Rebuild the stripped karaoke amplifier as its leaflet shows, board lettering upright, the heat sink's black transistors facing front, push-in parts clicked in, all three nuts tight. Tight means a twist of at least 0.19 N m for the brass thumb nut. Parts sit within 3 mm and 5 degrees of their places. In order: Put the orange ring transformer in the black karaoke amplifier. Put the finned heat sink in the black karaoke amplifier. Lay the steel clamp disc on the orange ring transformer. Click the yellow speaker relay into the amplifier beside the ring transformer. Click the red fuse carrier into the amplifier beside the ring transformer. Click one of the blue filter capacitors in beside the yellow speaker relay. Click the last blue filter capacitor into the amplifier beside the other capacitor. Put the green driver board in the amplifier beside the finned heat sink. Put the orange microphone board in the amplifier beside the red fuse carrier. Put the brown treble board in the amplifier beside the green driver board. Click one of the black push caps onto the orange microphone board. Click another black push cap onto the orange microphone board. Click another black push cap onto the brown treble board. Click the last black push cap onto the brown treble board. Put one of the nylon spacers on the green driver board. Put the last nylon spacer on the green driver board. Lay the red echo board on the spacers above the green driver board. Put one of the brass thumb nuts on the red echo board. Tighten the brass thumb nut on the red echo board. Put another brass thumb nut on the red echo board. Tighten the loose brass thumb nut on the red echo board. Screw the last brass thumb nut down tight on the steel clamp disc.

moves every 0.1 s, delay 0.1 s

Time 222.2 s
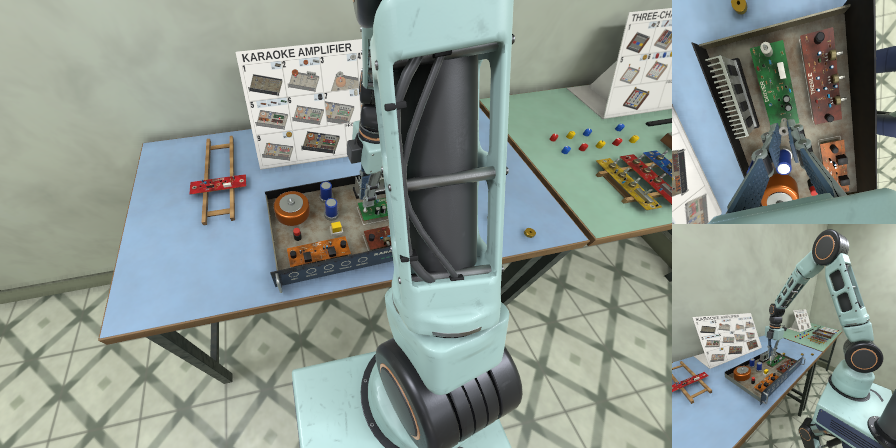C554 R515639372499600501526501404014e508509309

R500505500
R500506500
R500506500
R500506500
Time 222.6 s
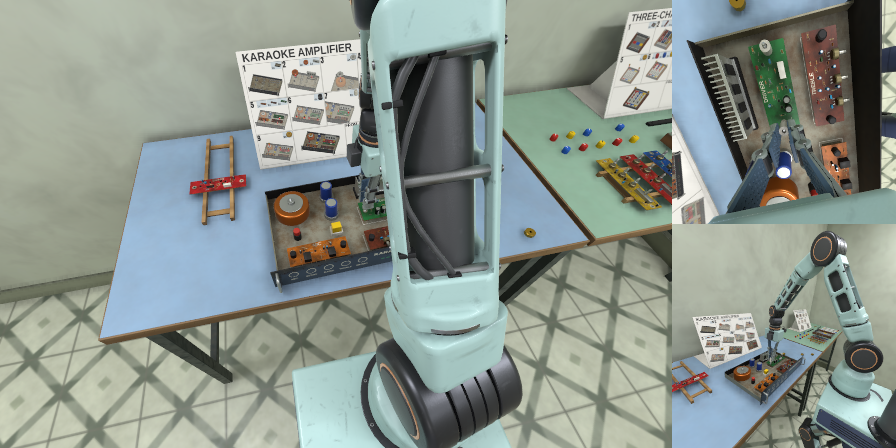C554 R515641372499600501526501404014e507510310

R500506500
R500505500
R500505500
R501505500
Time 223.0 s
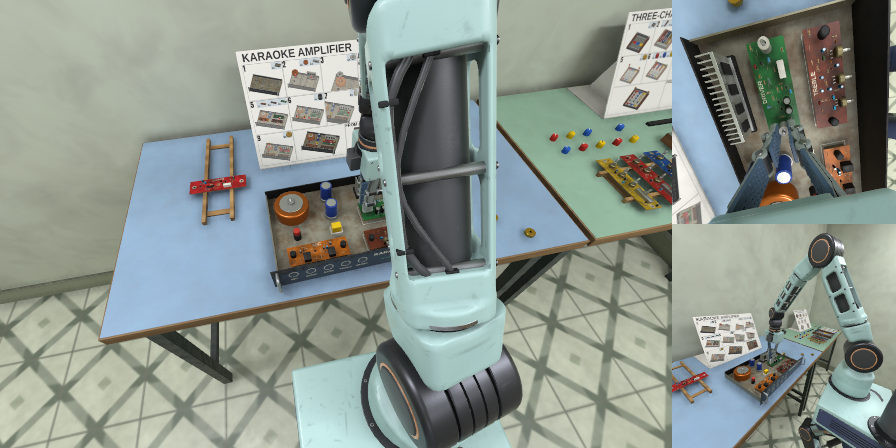C554 R515644372499600501526501404014e507511312

R501504500
R500502500
R500502500
hold
hold
R500500500
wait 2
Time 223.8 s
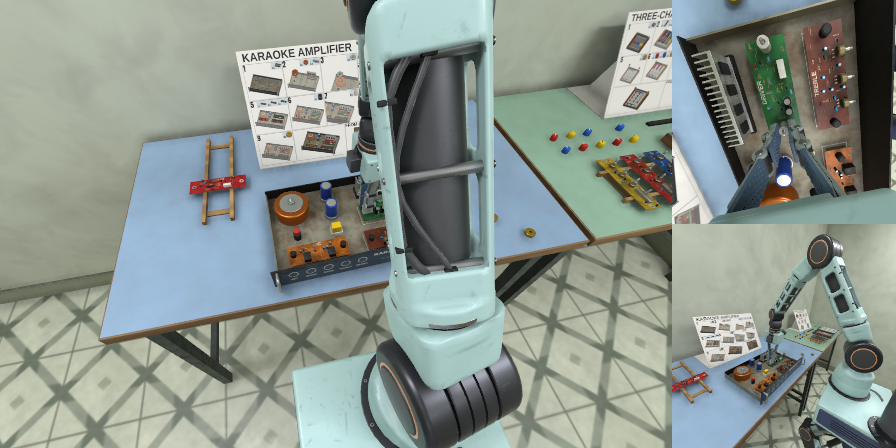C554 R515645373499600501526501404014e507511312

hold
R500500500500500500510
R500500500500500500509
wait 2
R500497500
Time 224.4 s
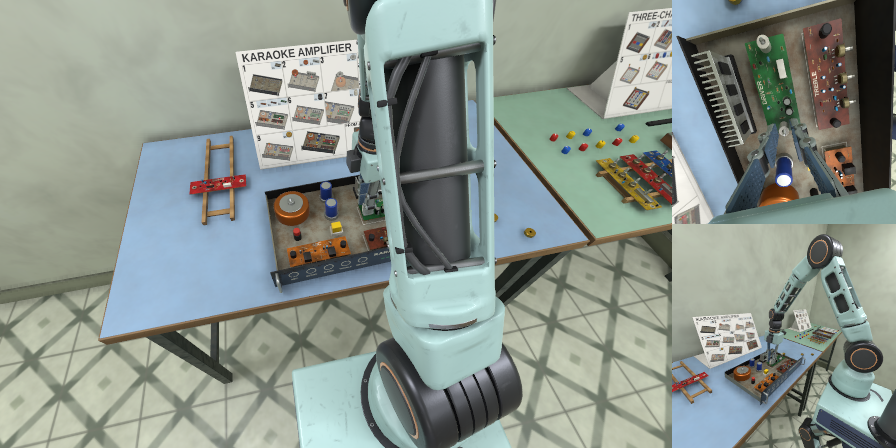C554 R515645373499600501526501404023e507511312

R500486500
R497474501
R486464504
R473463507500501499539
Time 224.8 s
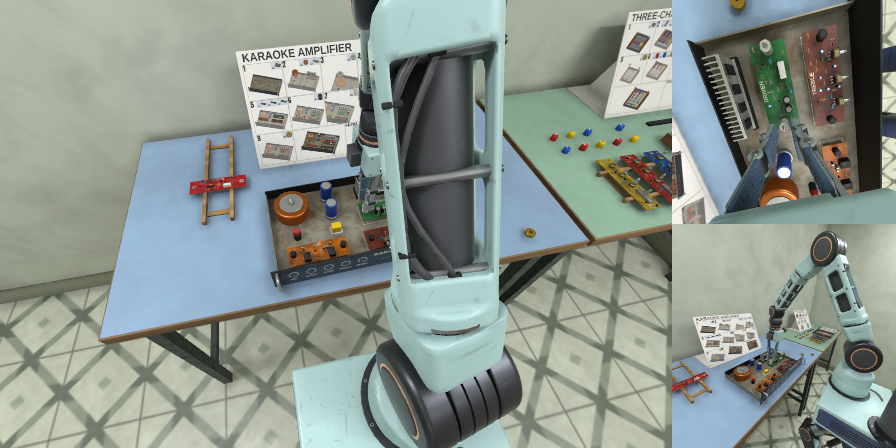C554 R514639373499600501526501404023e508509309

R461475510
R451489513499501500500
R447499514499501500500
R447502514500501500500
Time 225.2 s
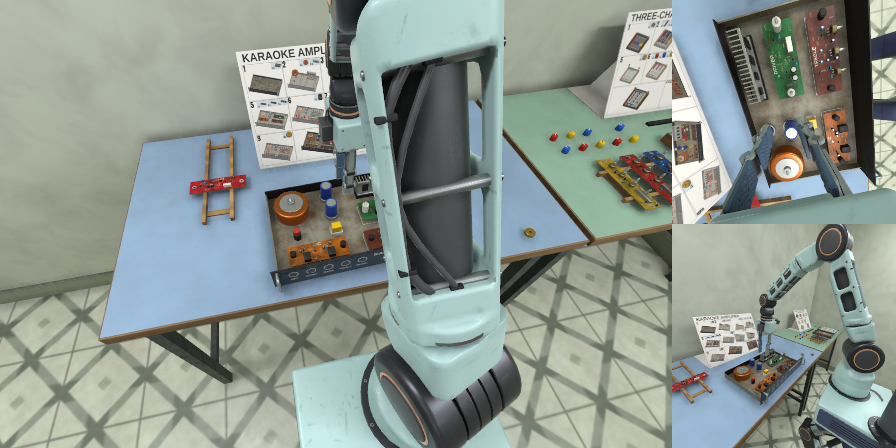C554 R499628377500600501525501403047e503508305

R447503513500501501500
R447504513500502501500
R447505514
R448507513
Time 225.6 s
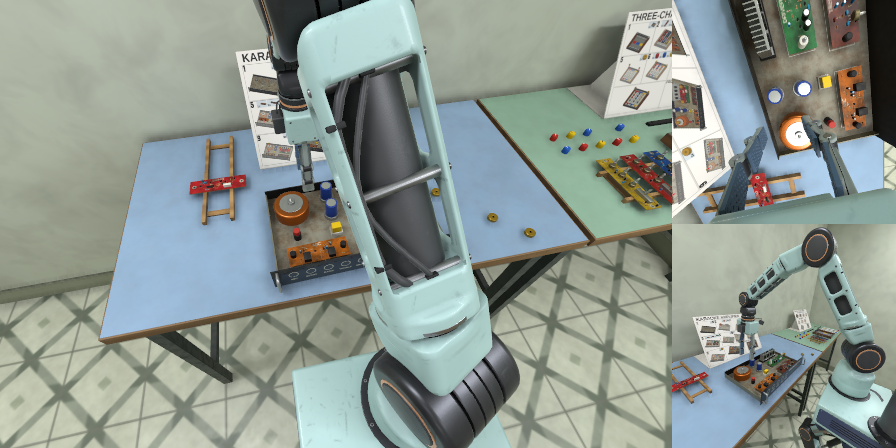C554 R476629383500600500523500403062e492514310

R449510513501501500500
R449512513
R450514513500501501500
R450515514
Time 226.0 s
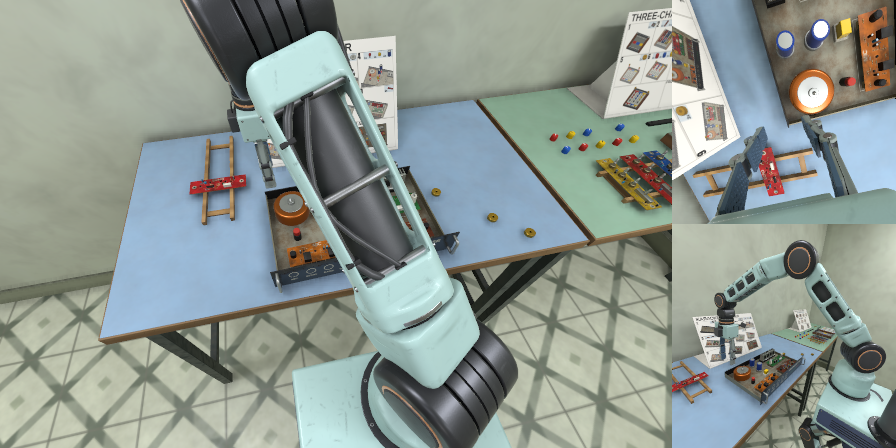C554 R453633389501600500522500402062e481525316

R450515513501501501500
R450515513501502501500
R454514512
R458513511
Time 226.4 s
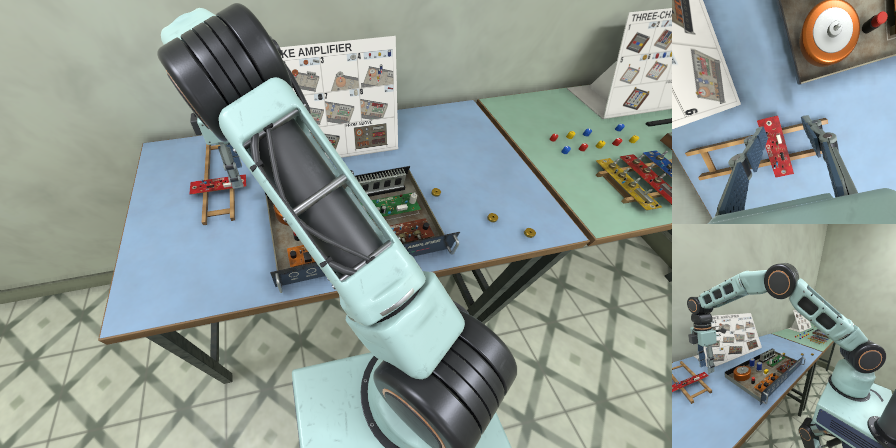C554 R431639395501600500519500402062e470541323

R469509509
R481506506
R491502503501501501500
R497501501
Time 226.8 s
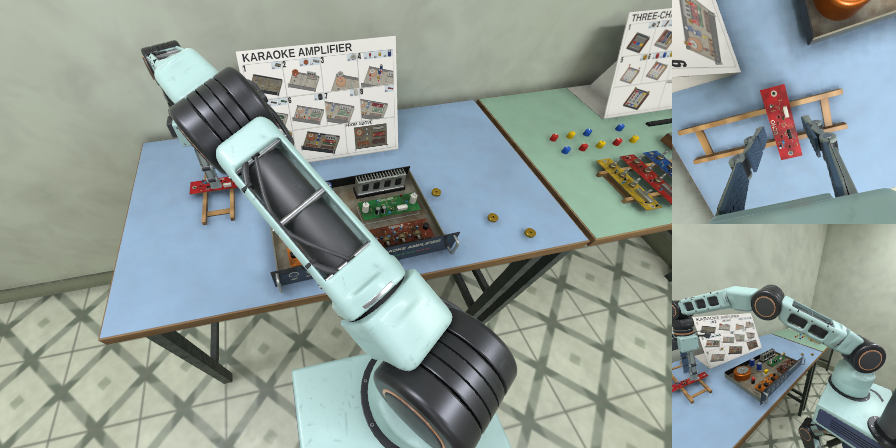C554 R417643399501600500519500402062e465556328

hold
hold
hold
R500501500
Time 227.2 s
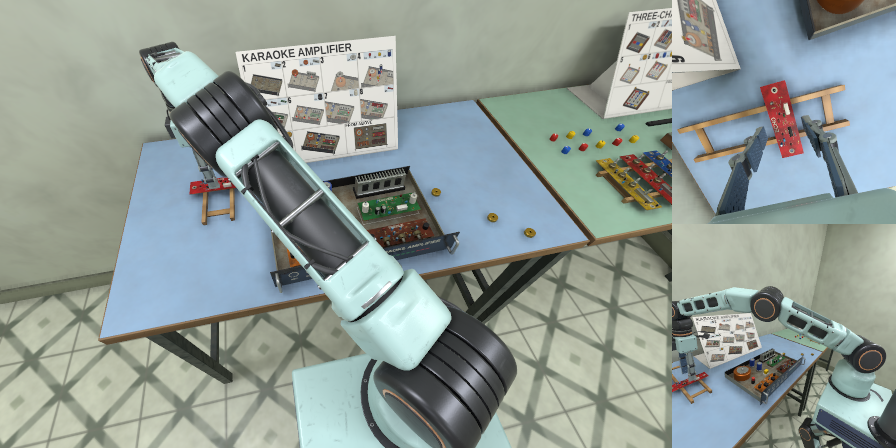C554 R416644399500600501518501402062e464556328

R500509500
R500518500499499500500
R500519500
R500514501500500500500
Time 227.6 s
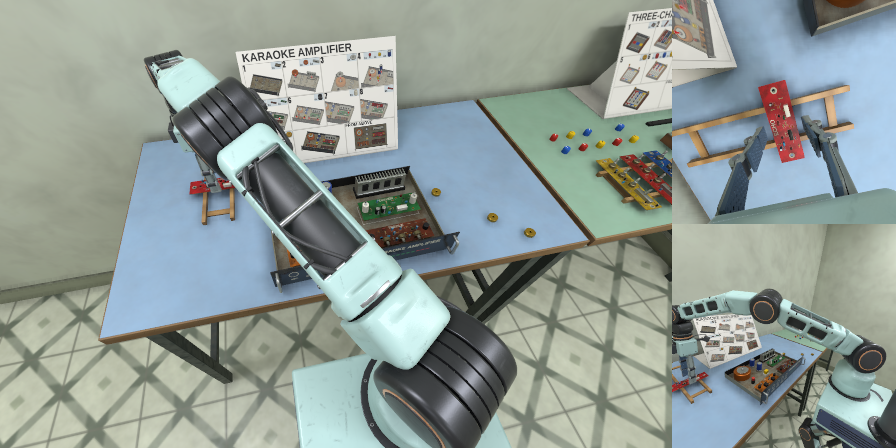C554 R416649399500600500519500402062e464558328

R500507500
R500505500
hold
hold
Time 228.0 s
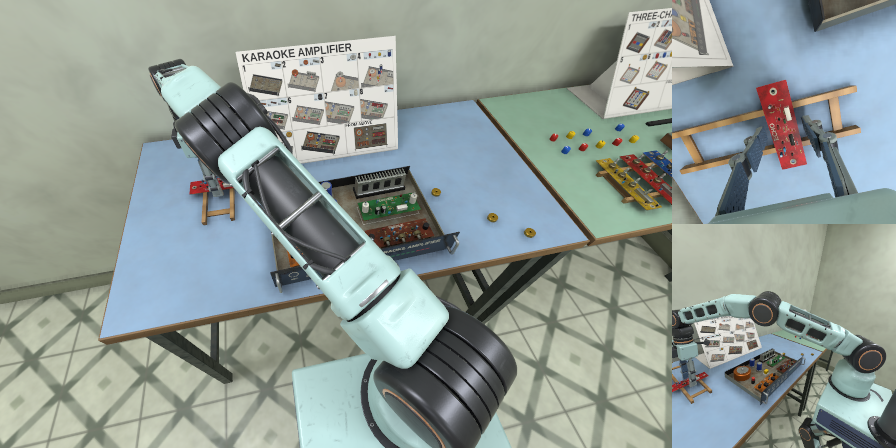C554 R416652399500600500519500402062e464560329

R500500500500500500460
R500500500500500500460
R500501500500500500460
R500500500500500500460
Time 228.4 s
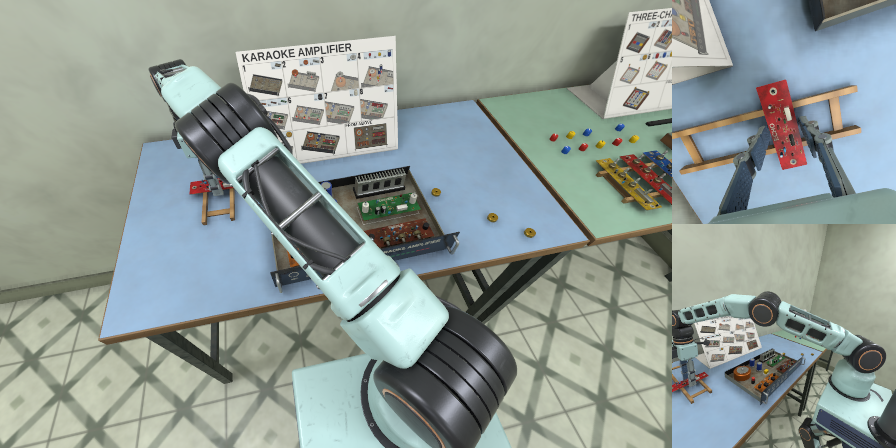C554 R416652400500600500519500402047e464560329

R500500500500500500490
R500500500500500500490
R501498500500500500490
R504488499
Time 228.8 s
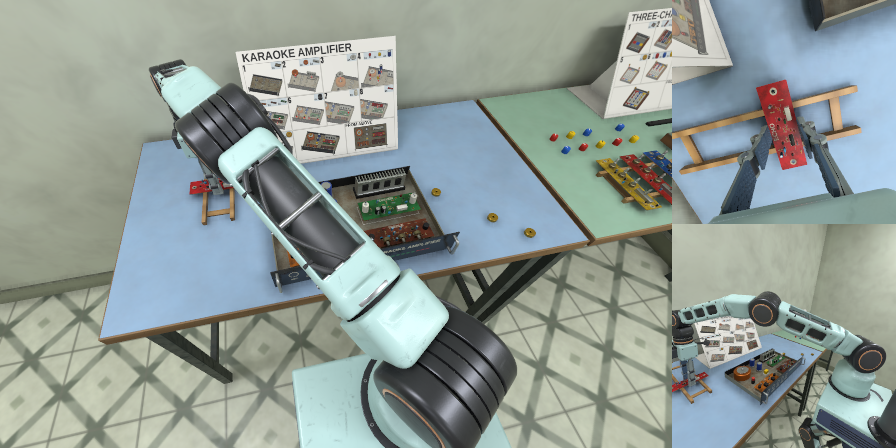C554 R416652399500600500519500402044e464560329

R510476498
R525472495
R540476492
R549482491
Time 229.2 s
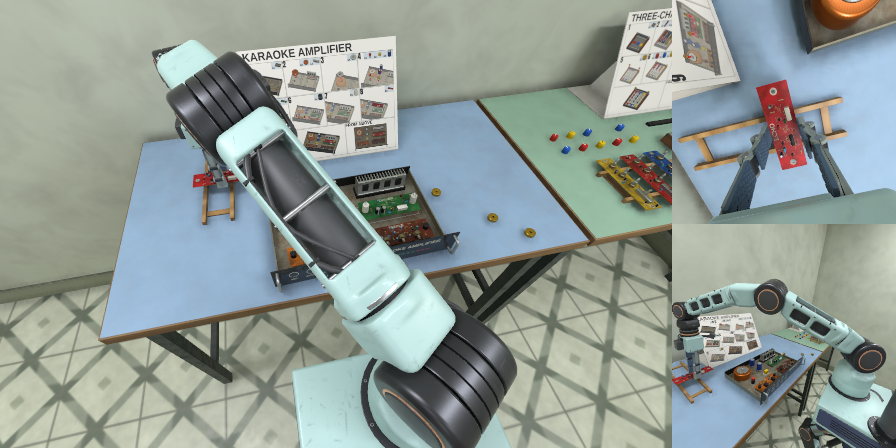C554 R424643398499600501519501402044e466550326

R551487490500499499500
R552490490
R552491490
R552491490
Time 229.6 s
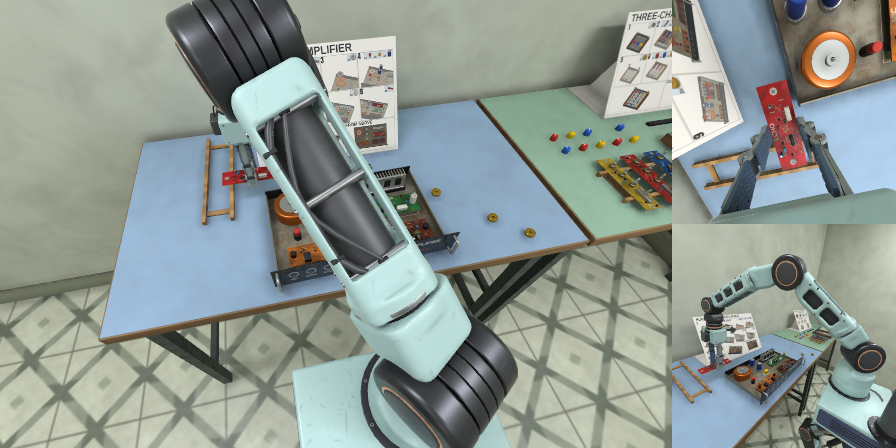C554 R447637393499600501520501402044e476532320

R551491490
R551492490499499499500
R552494490
R552496491
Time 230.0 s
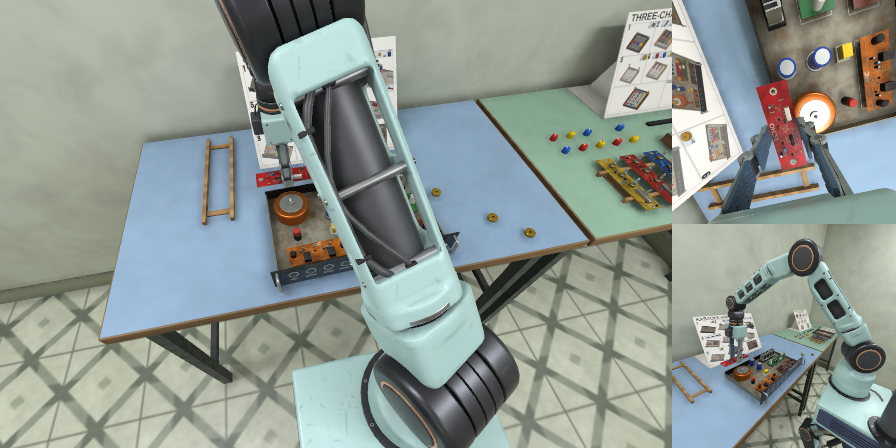C554 R469634389500600501521501402044e487521315

R553498490
R552500490
R552501490500499500500
R551502490
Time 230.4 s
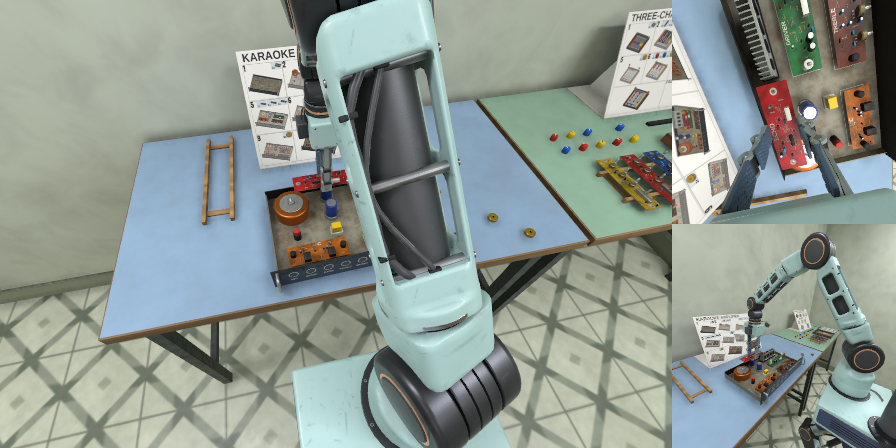C554 R492633384500600500521501402044e497514312

R552502490
R552502490
R552503490499499499500
R546504491
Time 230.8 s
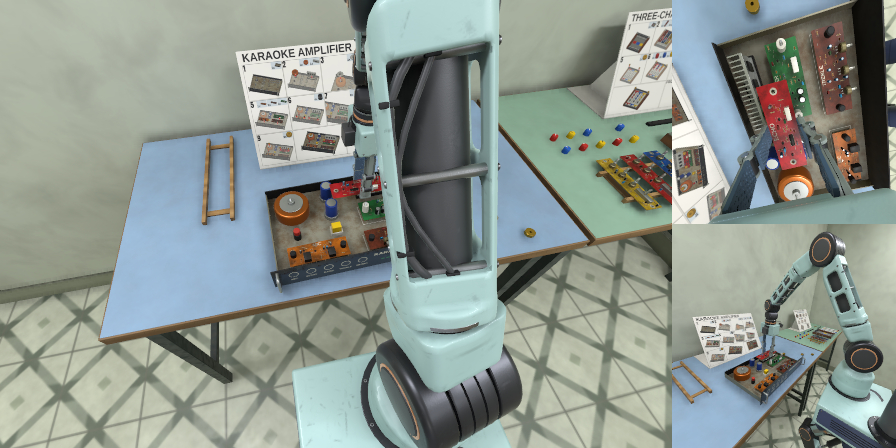C554 R515635379499600501522501402044e507510311

R538506493
R525507495
R514508497
R505505499
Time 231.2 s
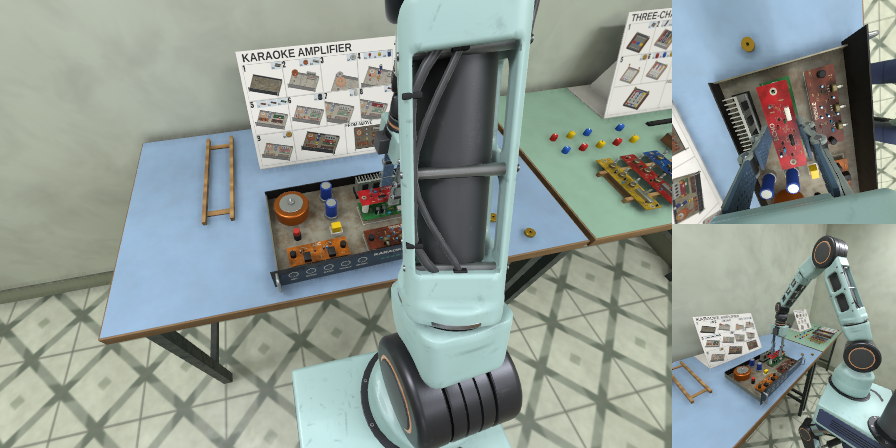C554 R529637376500600500522500403044e513510312

hold
hold
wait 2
R500500500
R501502501501500500500
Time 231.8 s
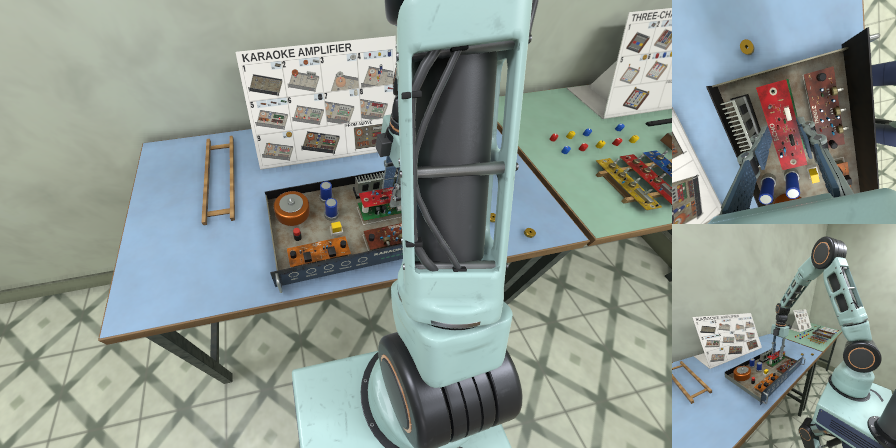C554 R530638376500600500522500403044e513510312

R501503501
R500503500
R500503500
R500504500
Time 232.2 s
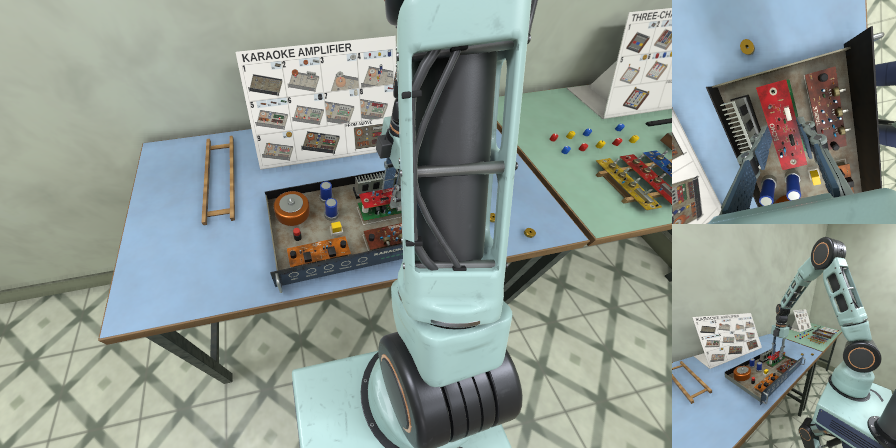C554 R530639376500600501522501403044e513511313

R500504500
R500505500
R500505500
R500505500
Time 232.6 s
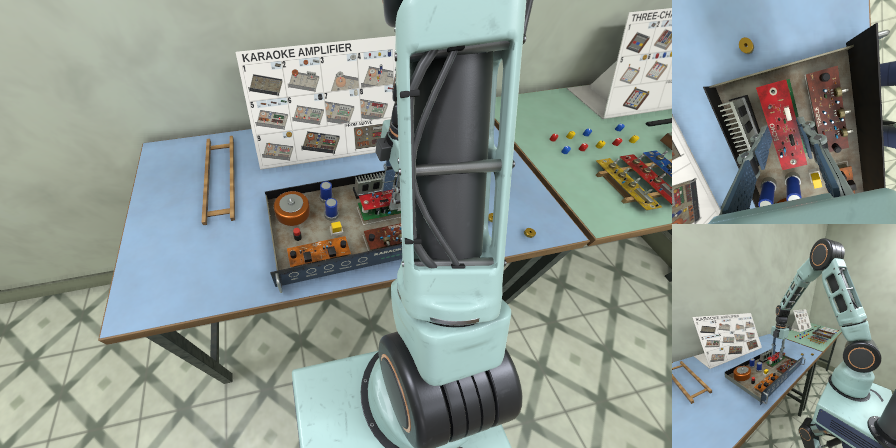C554 R530641376500600501522501403044e513511314

R500505500
hold
R500502500
hold
